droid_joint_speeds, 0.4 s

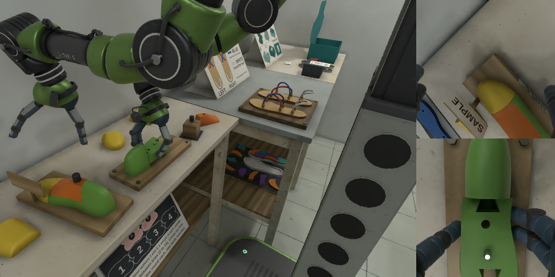R joints -39 28 41 28 -99 20, 411 149 870, -2 25 -97, 98 19 3, 48, tips 0 -32 144, 12 32 146, -12 34 146. L joints 13 16 77 14 -109 42, 558 336 954, 20 26 -95, -58 -75 -33, 126, tips 0 75 145, 12 -74 147, -12 -74 147. Torso joints 816. Base. Camera -56 574 1312, 45 -71 -54, -83 -56 5

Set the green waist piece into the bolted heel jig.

[0.00, 0.08, -0.22, -0.01, 0.12, -0.07, 0.74, 0.000, 0.000, 0.000, 0.000, 0.000, 0.000, 0.000, 0.000, 0.000, 0.00, 0.00, 0.00, 0.00, 0.00, 0.00, 0.00, 0.000, 0.000, 0.000, 0.000, 0.000, 0.000, 0.000, 0.000, 0.000, 0.000, 0.000, 0.000, 0.000]
